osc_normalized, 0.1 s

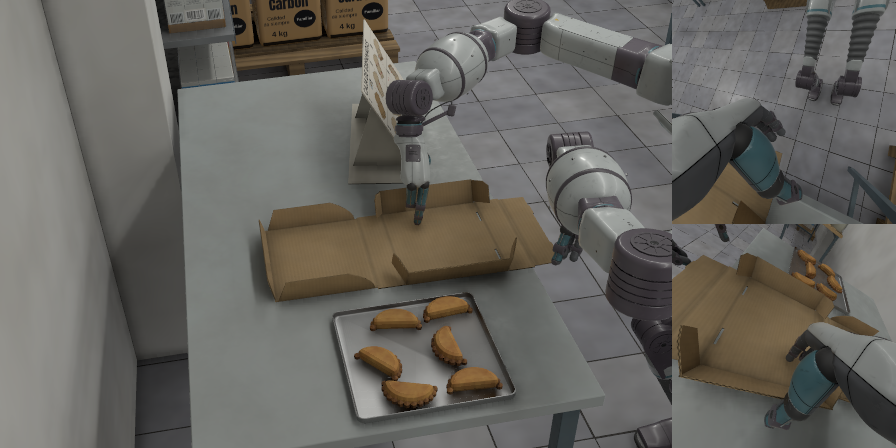R 735 -282 35, -6 -21 -98, 24 95 -21, 65, tips 21 -1 154, 21 114 155, 9 54 93. L 470 -21 25, 34 37 -86, 59 63 50, 91, tips 21 -2 153, 30 -114 155, 6 -113 154. Base. Camera 1153 1310 1195, -11 -79 -60, -98 17 -5

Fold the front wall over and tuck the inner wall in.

[0.000, 0.000, 0.000, 0.000, 0.000, 0.000, -0.11, 0.000, 0.000, 0.000, -0.001, 0.007, -0.001, 0.000, 0.000, 0.000, 0.050, 0.004, 0.020, -0.024, 0.007, 0.000, -0.53, 0.000, 0.000, 0.000, 0.000, 0.000, 0.000, 0.000, 0.000, 0.000, 0.000, 0.000, 0.000]
